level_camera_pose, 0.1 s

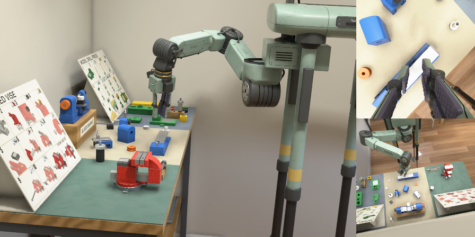R -52 435 1832, -7 97 22, 79 -8 61, 22. Base. Camera 1355, 1 24 97, 100 -4 0
R487609708493597522579492561022 B500500500

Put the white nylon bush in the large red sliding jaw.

R489611717497593536589487543022
